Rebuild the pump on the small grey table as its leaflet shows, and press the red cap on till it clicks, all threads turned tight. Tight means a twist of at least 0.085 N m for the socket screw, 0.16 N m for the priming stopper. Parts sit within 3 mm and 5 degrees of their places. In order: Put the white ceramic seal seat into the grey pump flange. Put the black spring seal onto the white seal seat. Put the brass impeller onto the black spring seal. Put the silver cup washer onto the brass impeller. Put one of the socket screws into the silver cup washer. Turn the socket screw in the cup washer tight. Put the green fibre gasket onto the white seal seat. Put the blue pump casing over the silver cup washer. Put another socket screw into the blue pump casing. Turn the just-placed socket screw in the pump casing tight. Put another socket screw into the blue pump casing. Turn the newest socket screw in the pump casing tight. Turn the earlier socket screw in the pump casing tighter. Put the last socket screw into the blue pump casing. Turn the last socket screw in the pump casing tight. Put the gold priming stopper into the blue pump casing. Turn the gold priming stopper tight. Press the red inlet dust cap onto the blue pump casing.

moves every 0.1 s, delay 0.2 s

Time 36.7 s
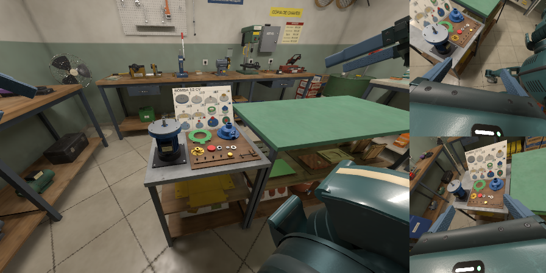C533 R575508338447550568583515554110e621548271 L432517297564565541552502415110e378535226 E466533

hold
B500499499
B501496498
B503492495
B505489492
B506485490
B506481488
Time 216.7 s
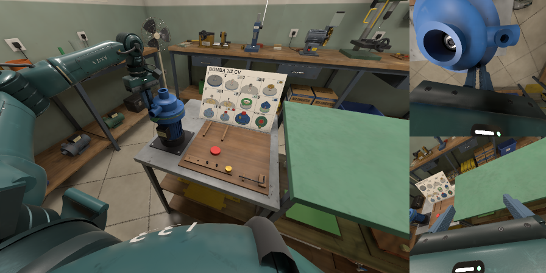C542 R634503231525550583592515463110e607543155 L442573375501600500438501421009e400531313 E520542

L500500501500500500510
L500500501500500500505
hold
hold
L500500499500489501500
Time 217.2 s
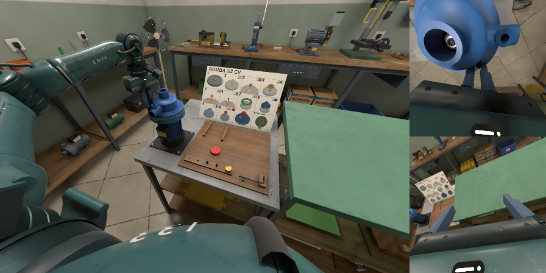C542 R634503231525550583592515463110e607543155 L442573375501600500438500422014e401531313 E520542

L500500499500469501500
L499500498500457500500
L499501498500453500500
L500500498500452500500
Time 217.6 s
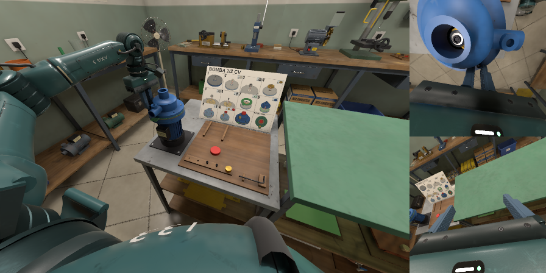C542 R635503231525550583592515463110e607543155 L442573375500600500464500407014e400532313 E520542

L500500498499452500500
L500501499499452500500e500497500
L501501499500453500500
L501501498500464500486
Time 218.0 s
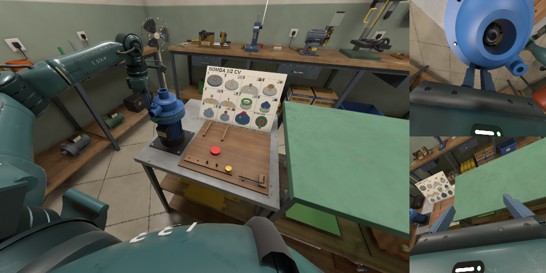C542 R634503231525550583592515463110e607543155 L442573374501600500527500404014e400532313 E520542

L500501499500482500500
hold
hold
hold
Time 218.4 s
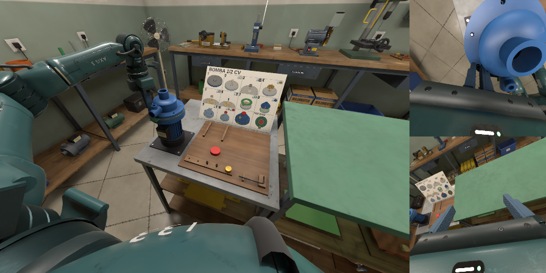C542 R634503231525550583592515463110e607544155 L443574374501600500571499429009e399532313 E520542

hold
L498501501500515500500
L498501501500531500500
L500500500500500500500
hold
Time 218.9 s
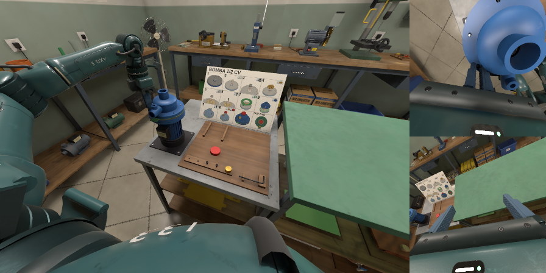C542 R634503231525550583592515463110e607544155 L443574374501600500554499416009e399532313 E520542

hold
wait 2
L500500501500502500500
L499501501500507500500
L499501501501513500500
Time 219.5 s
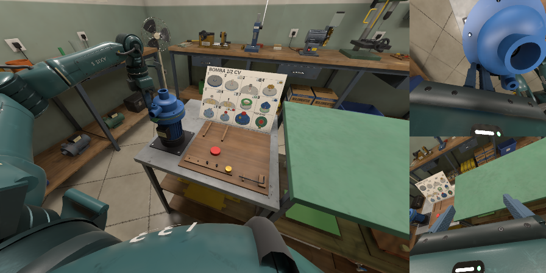C542 R634503231525550583592515463110e607544155 L443574374501600500565499424009e400532313 E520542

L499501501501516500500
L499501501500515500500
L499501501500509500500
hold
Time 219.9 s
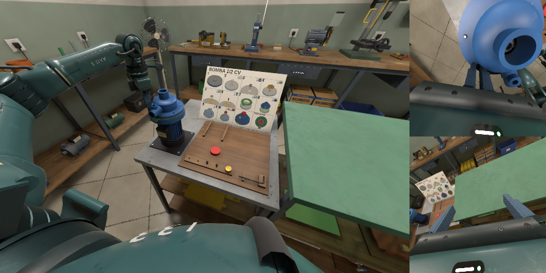C542 R634503231525550583592515463110e607544155 L443574374501600500549500413009e399532313 E520542

hold
L499501501500507500500
L499501501500514501500
L499501502500516501500
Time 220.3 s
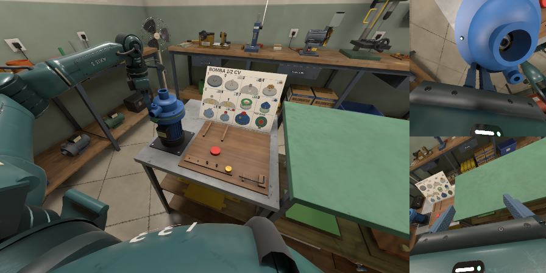C542 R634503231525550583592515463110e607544155 L443574374501600500543499410009e399532313 E520542

L499501502500514500500
L499501501500509500500
hold
L499501501
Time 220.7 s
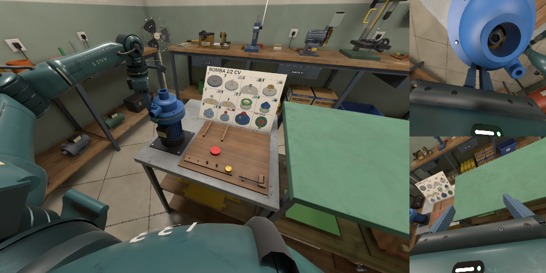C542 R634503231525550583592515463110e607544155 L442574374501600500524499403009e400532313 E520542

hold
L499501501501500500500
L499501501501506500500
L499501502500513500500
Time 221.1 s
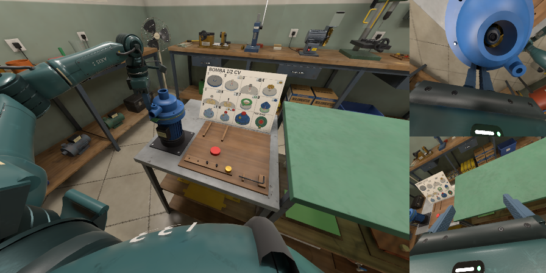C542 R634503231525550583592515463110e607544155 L442574374501600500521500402009e400533313 E520542

L499501502500516500500
L499501502500515500500
L499501502500509500500
hold
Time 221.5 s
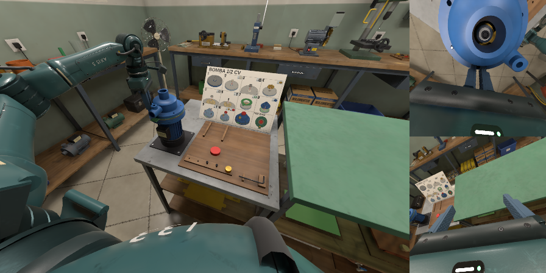C542 R634503231525550583592515463110e607544155 L442574374501600500500500400008e400533313 E520542

hold
L500501502501507500500
L500501502501514500500
L499501502501516500500
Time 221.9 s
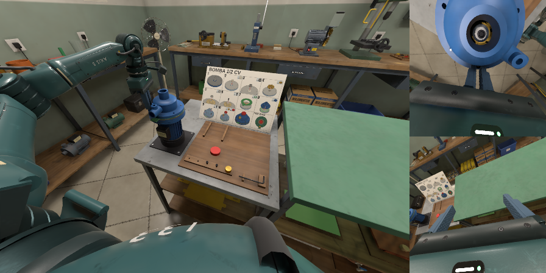C542 R634503231525550583592515463110e607544155 L442574375501600499496499400008e400533313 E520542

L499501502500515500500e500495499
L500501502500509500500
hold
hold
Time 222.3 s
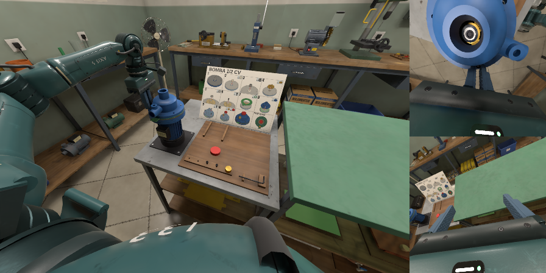C542 R634503231525550583592515463110e607544155 L442574375501600499473500404009e400531313 E520542

hold
L500501502501507500500
L500501502501514500500
L500501502500516500500
L501501502500515500500
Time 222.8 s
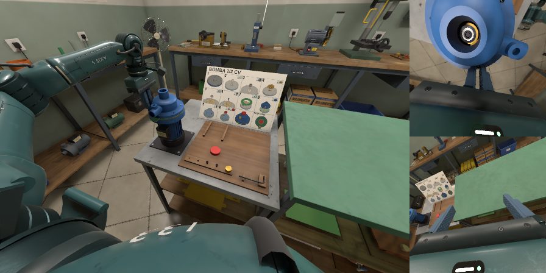C542 R634503231525550583592515463110e607544155 L442574375501600500466500406009e400531313 E520542

L501501501501509500500
hold
hold
L501501501500500500510
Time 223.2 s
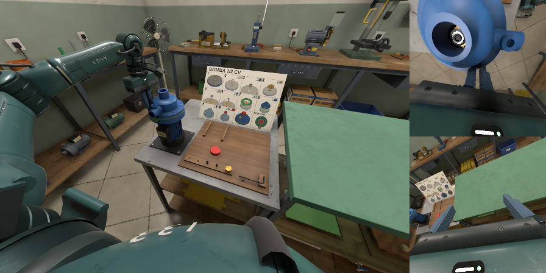C542 R634503231525550583592515463110e607544155 L442574375501600500451501413009e400531313 E520542

L501501501500500500505
hold
L500501500
L500500500500498500500
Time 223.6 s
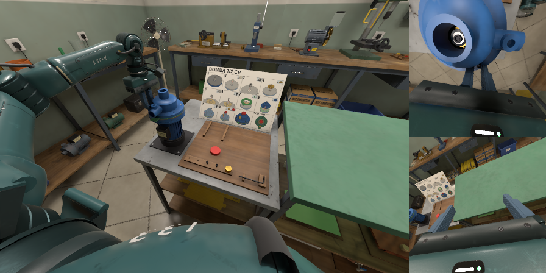C542 R634503231525550583592515463110e607544155 L442574375501600500451501413014e400531313 E520542

L498496500500489500500
L496493500500481500500
L497494500500486500500
hold
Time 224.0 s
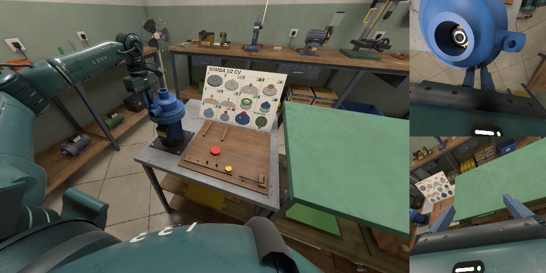C542 R634503231525550583592515463110e607544155 L442573375501600500457500410014e400531313 E520542

hold
L500500500500500500500
L500499500
L499492497500499500500
L498483494500498500500
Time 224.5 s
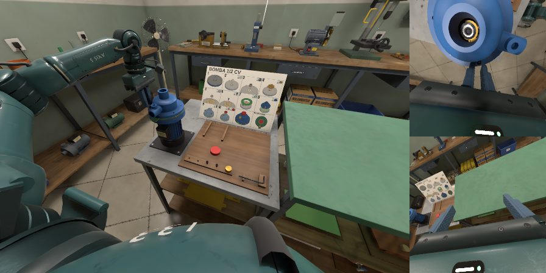C542 R635503231525550583592515463110e607544155 L441571375501600500469500405014e400531313 E520542

L499473487500492500500
L502466479500485500500
L510469470499479500500
L519478462499474500503
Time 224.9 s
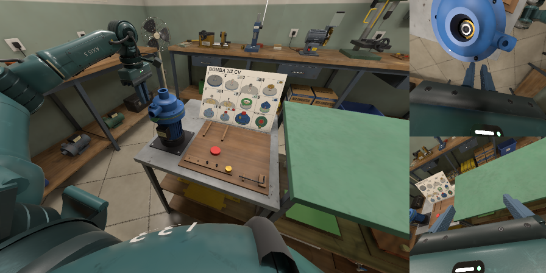C542 R634503231525550583592515463110e607544155 L441562371501600500477501403014e398528311 E520542

L528496460499470500500
L535513460499467500500
L539527465499464500500
L539534470499462500500e506503506
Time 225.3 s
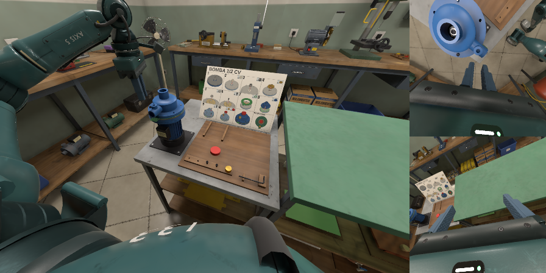C542 R634503231525550583592515463110e607544155 L450556355501600501518500402017e396528309 E520542

L539538474499462499500e510503509
L538540478499462499503e514505512
L538542482499462500500
L538543485500462500500
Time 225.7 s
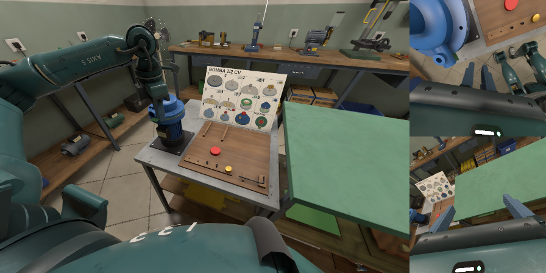C542 R635503231525550583592515463110e607544155 L465569343500600501563500422017e398529311 E520542

L539544488500464499500
L538544491500466499500
L538544495500469500500
L536541499500473500500
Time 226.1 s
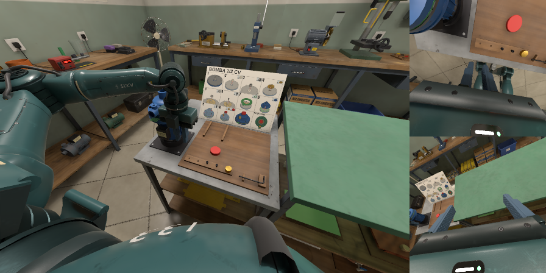C542 R634503231525550583592515463110e607544155 L484590336501600500597499474020e412535321 E520542

L531535502500479500500
L524527504501485499500
L516517505501492499500
L509509504
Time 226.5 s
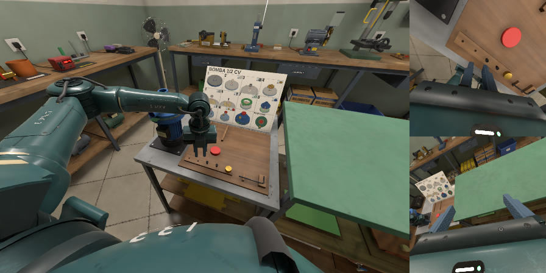C542 R634503231525550583592515463110e607544155 L498605335500600499600500508020e423540326 E520542

L504504502
hold
L500500500
hold
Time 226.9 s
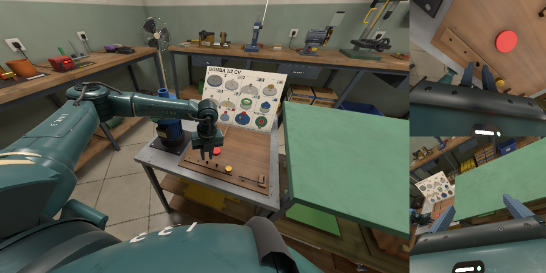C542 R634503231525550583592515463110e607544155 L502611336501600500599499515020e428543327 E520542

L500501500e500498500
L501507500e503498501
L501513500e505503501
L500513500e503508500
L500510500499500500500e502505500
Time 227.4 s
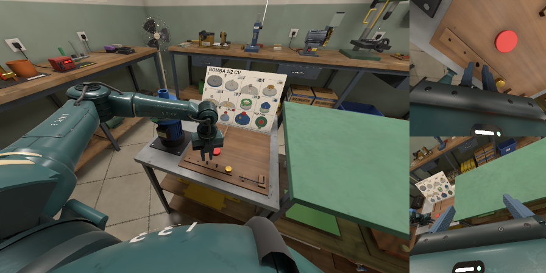C542 R634503231525550583592515463110e607543155 L503612336501600500599499515020e429543327 E520542

L500507499e501503500
L500502500500500500480
L500500500
hold
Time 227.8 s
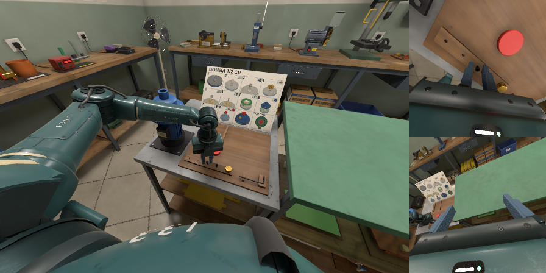C542 R634503231525550583592515463110e607544155 L503617336501600499599499515020e429545327 E520542

hold
hold
hold
L500492500
L499482501
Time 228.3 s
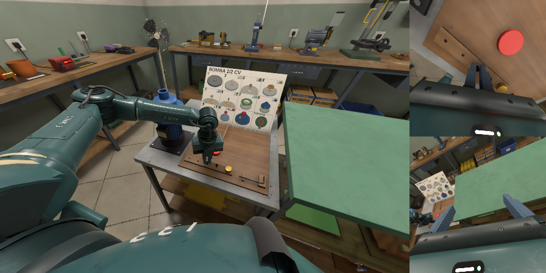C542 R634503231525550583592515463110e607544155 L503617336501600499599499515009e429545327 E520542

L498470504
L497461506
L493453511
L489449516
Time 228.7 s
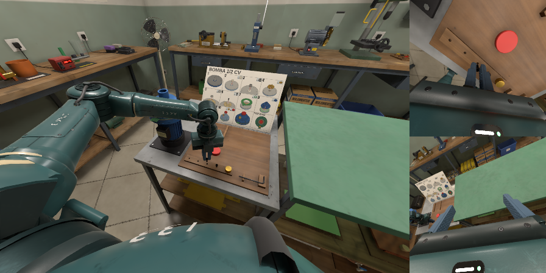C542 R635503231525550583592515463110e607544155 L502609337501600500599499515009e428542327 E520542

L486448521
L484452523500501500500
L482455527
L480457531
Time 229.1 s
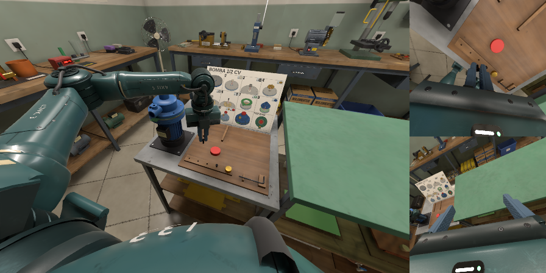C542 R635503231525550583592515463110e607544155 L498587344501600500599499515009e424533326 E520542

L478459534
L476463535500501500500e500484497
L474466538e503485498
L473471541e508487500
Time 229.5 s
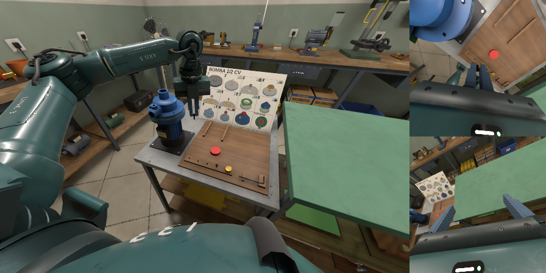C542 R634503231525550583592515463110e607544155 L488566359501600499599499514009e422524324 E520542

L472477543501501501500
L471485544
L471498543
L473510541
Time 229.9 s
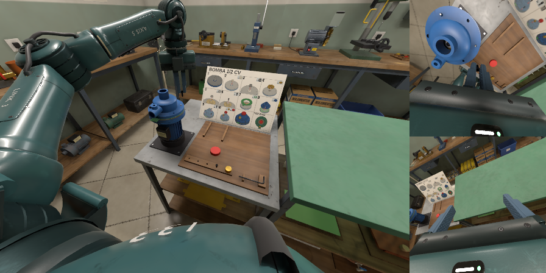C542 R634504231525550583592515463110e607544155 L476554377501600499599499512009e427520324 E520542

L481522529
L490528517
L495523508
L498515503
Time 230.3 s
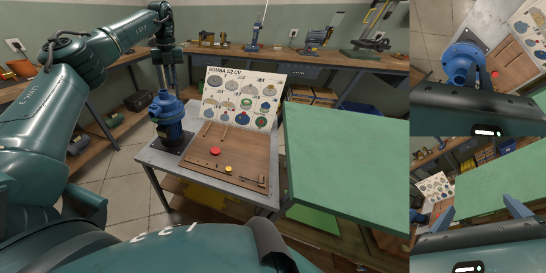C542 R634504231525550583592515463110e607544155 L466558391501600499599499512009e432521326 E520542

L500507500
hold
hold
hold
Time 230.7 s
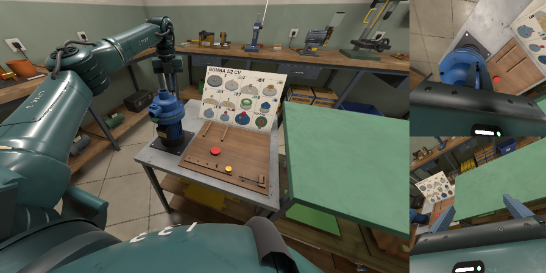C542 R635503231525550583592515463110e607544155 L465565393500600500599500512009e432524327 E520542

L501501499
L501503498
L501504499
L501505499
L500505500
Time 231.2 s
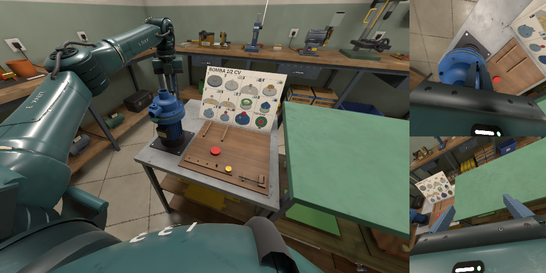C542 R634504231525550583592515463110e607544155 L465566393500600500599500513009e431525327 E520542

L500505500
L500505500
L500506500
L500506500
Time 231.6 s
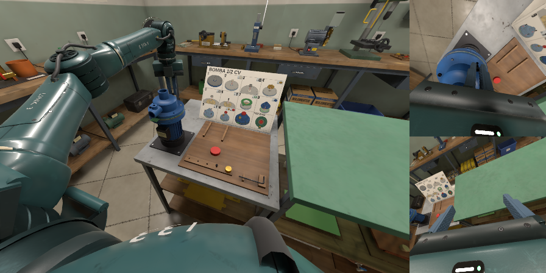C542 R634503231525550583592515463110e607544155 L465568392500600500599500512009e430526327 E520542

L500505500
L500505500
L500505500
L500505500
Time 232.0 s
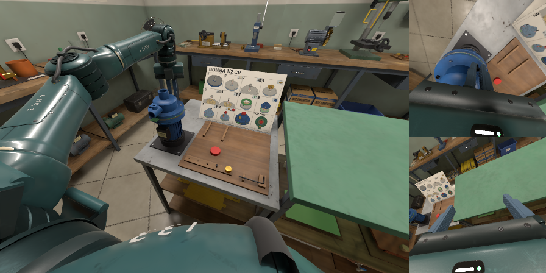C542 R634503231525550583592515463110e607544155 L465570392501600500599500512009e430527327 E520542

L500505500
L500506500
L500506500
L500500500500500500500
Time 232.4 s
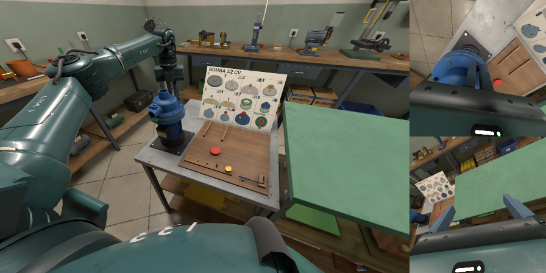C542 R634503231525550583592515463110e607544155 L465573392500600500599500513009e429528327 E520542

L501500500
hold
hold
hold
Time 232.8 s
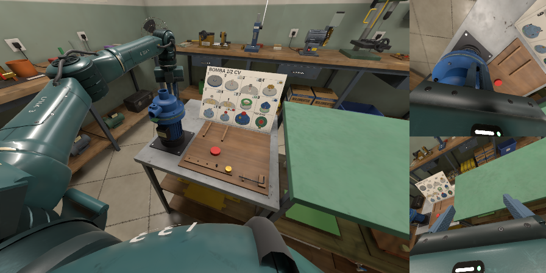C542 R634503231525550583592515463110e607544155 L465573392500600500599500513009e429528327 E520542

hold
L502500500500521499500
L503500500500542499500
L503500500500549499500
L503500500501548499500
L503500499501549499500
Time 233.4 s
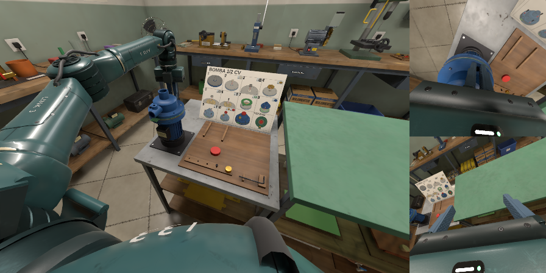C542 R635503231525550583592515463110e607544155 L465573392500600499596500473009e430529327 E520542

L503500499500546499500
L503500499500528499500
L502500500500511499500
L502500500
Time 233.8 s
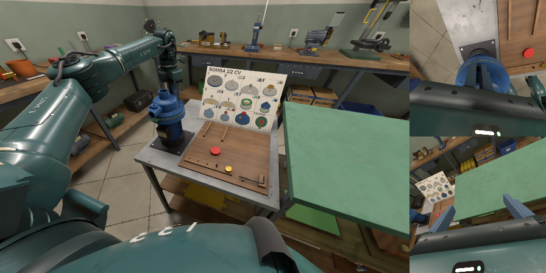C542 R634503231525550583592515463110e607544155 L466573392501600500559499419009e429529327 E520542

hold
L502500500500496500510
L501500501500479500505
L500500502500461500500
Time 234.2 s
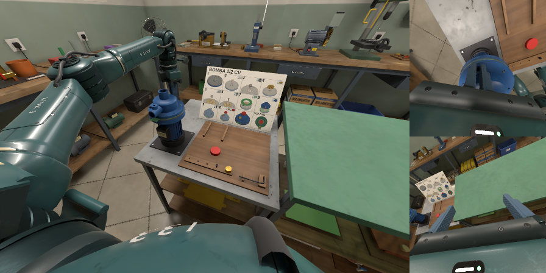C542 R634503231525550583592515463110e607544155 L466573392501600500556499417009e429529327 E520542

L498500502500452500500
L498500502499450500500
L498500501499450500500
L498500501500451500500
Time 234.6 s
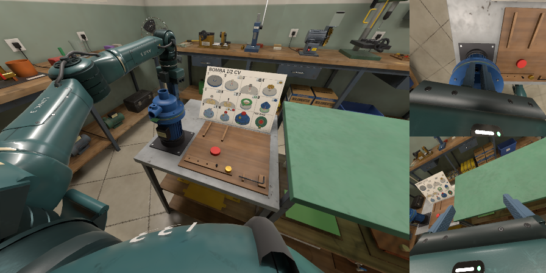C542 R634503231525550583592515463110e607544155 L466573393501600500592499462014e430529327 E520542

L497500500500451500500
L497500500500458500486
L499500501500497500500
L503500501500537500500
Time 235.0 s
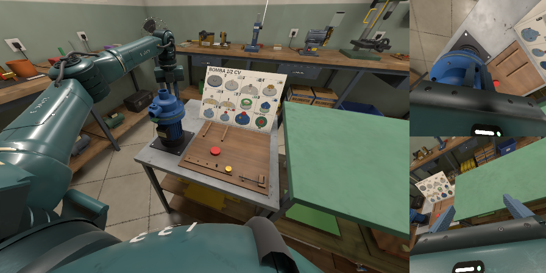C542 R634503231525550583592515463110e607544155 L465573393501600500594499535013e429529327 E520542

L504500501500555500500
L504500500501560500500
L504500499501560500500
L504500499501560499500
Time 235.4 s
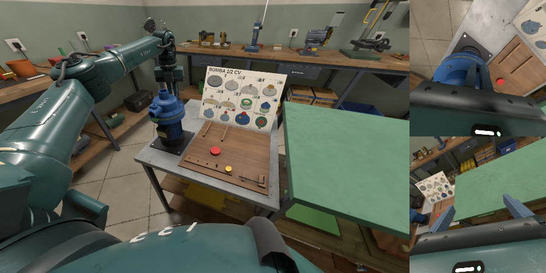C542 R634503231525550583592515463110e607544155 L465573393501600499600499494009e430529327 E520542

L504500498500559499500
L503500498500550499510
L502500500500510500505e500497499
L499500502500465500500
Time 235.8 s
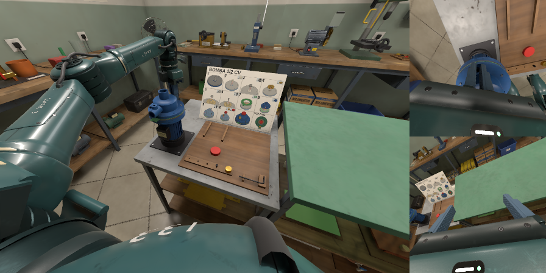C542 R634503231525550583592515463110e607544155 L467573392501600499549499413009e430530327 E520542

L498499502500444500500
L497500502499440500500
L497500502499441500500
L497500501500441500500
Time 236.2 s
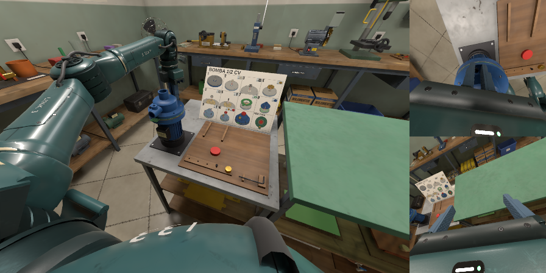C542 R635504231525550583592515463110e607544155 L466574393501600500585499447014e431529327 E520542

L496500499500441500500
L497500499500450500486
L499500500500491500500
L502500501500535500500
